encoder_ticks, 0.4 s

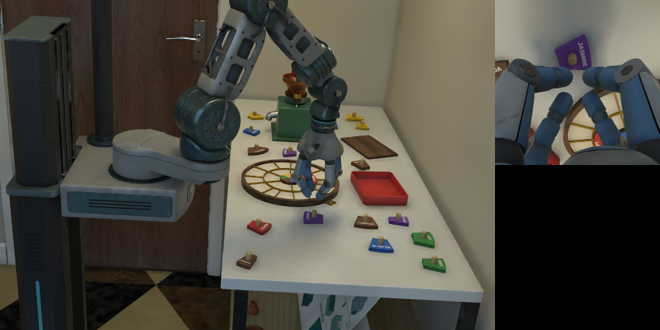R joints 28 -56 16 127 0 37 -87, 475 70 76, 0 0 -100, -43 90 0, 23, tips 0 -21 157, 21 0 157, 0 21 157, -21 0 157. Torso joints 592. Base. Camera 261 -1421 783, 3 92 -40, 100 0 6
2365,1406,2230,3495,2045,2468,1062,23,0,-21,157,21,0,157,0,21,157,-21,0,157,592,0,0,2048

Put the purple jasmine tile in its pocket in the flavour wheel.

2388,1409,2277,3512,2046,2404,997,23,0,-21,157,22,0,157,0,22,157,-22,0,157,592,0,0,2048
